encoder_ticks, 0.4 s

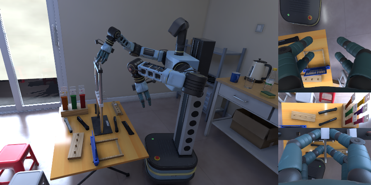R joints 96 13 -62 71 -114 99 -55, 605 -42 1008, 44 9 -89, 27 -96 4, 11, tips 18 -12 130, 19 14 131, -19 6 128, -19 -7 127. L joints 140 79 -131 125 115 -104 -39, 308 310 870, -30 -4 -95, -12 99 0, 46, tips 19 31 131, 19 -31 131, -19 -31 131, -19 31 131. Torso joints 529. Base. Camera 438 1155 1303, -10 -91 -40, -99 8 6
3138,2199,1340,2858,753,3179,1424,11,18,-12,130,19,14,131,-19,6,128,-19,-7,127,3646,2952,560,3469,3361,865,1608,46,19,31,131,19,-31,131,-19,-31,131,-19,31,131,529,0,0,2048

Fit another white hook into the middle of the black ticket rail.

3129,2204,1336,2868,750,3172,1429,0,18,-4,127,19,1,126,-19,2,126,-19,-3,126,3646,2952,560,3469,3361,865,1608,46,19,31,131,19,-31,131,-19,-32,131,-19,31,131,529,0,0,2048
